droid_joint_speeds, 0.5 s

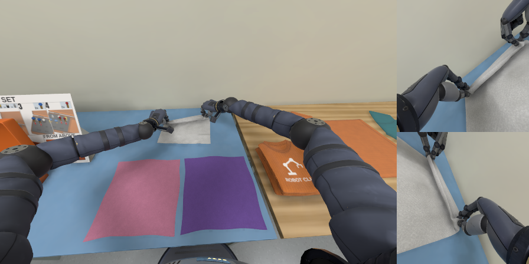R joints 78 23 -93 58 85 -23 -17, 757 -83 28, 36 5 -93, 63 72 28, 0, tips 17 45 123, 25 54 125, 7 56 124, -11 43 56, -22 42 51. L joints 73 40 -96 89 1 -40 90, 707 149 37, 51 -10 -85, -84 15 -52, 0, tips 15 -37 126, 24 -50 125, 8 -49 126, -10 -43 56, -22 -41 51. Torso joints 619. Base. Head -3 46. Camera 131 -4 532, 70 -4 -72, -5 -100 0

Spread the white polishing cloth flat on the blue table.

[0.01, 0.00, 0.01, 0.01, 0.06, -0.09, -0.02, 1.00, 0.000, 0.000, 0.000, 0.000, 0.000, 0.000, 0.000, 0.000, 0.000, 0.000, 0.000, 0.000, 0.000, 0.000, 0.000, 0.04, 0.01, -0.04, 0.04, 0.15, -0.02, -0.08, 1.00, 0.000, 0.000, 0.000, 0.000, 0.000, 0.000, 0.000, 0.000, 0.000, 0.000, 0.000, 0.000, 0.000, 0.000, 0.000, 0.000, 0.000, 0.000, 0.000, 0.00, 0.00]
